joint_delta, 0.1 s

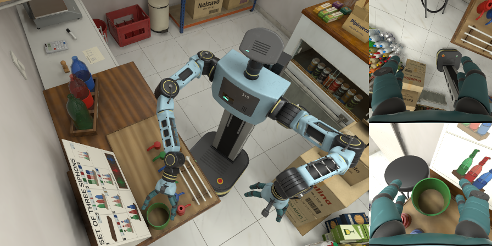R joints 96 6 -113 64 -126 34 -23, 708 48 120, 76 31 -58, 37 -93 0, 108, tips 19 -62 131, 19 62 131, -19 62 131, -19 -62 131. L joints 143 57 -126 89 116 -101 116, 465 348 289, 0 0 -100, 0 -100 0, 112, tips 19 66 131, 19 -66 131, -19 -66 131, -19 66 131. Torso joints 686. Base. Camera 867 230 1165, -45 -31 -84, -64 76 7

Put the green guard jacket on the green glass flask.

R453488491472440479538501t500500500r500500501 B500500500
